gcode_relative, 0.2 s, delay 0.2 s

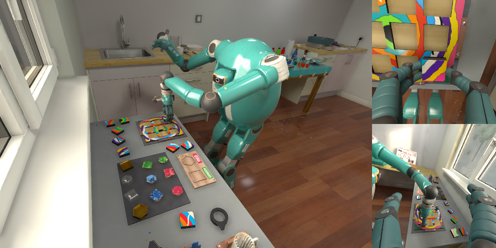R 395 -221 369, 25 96 -13, 92 -19 33, 126, tips 0 -75 146, 12 74 147, -12 74 147. L 442 -67 34, 0 -1 -100, -2 -100 1, 42, tips 0 30 145, 12 -29 146, -12 -29 146. Base. Camera 766 827 598, -38 -75 -54, -91 42 6

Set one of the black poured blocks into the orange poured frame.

T2 G91 G1 X0.4 Y0.2 Z-3.7 A0.0 B0.0 C0.0 S27.4
